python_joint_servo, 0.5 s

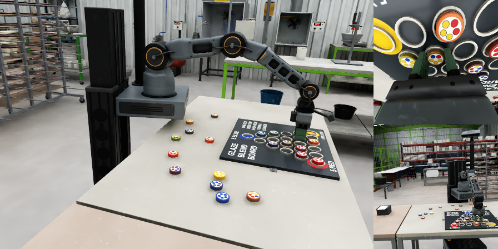R joints 11 72 51 0 57 3, 659 -114 31, 0 0 -100, -25 -97 0, 36. Torso joints 544. Base. Camera 253 -1229 464, -5 94 -35, 100 7 4
arm.servo_j([0.190, 1.254, 0.893, 0.004, 0.996, 0.057])
arm.gripper.move(0.036)
torso.move(0.544)
base.move(0.000, 0.000, 0.000)

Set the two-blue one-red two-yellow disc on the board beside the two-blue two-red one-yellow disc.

arm.servo_j([0.189, 1.226, 0.923, 0.004, 0.993, 0.058])
arm.gripper.move(0.052)
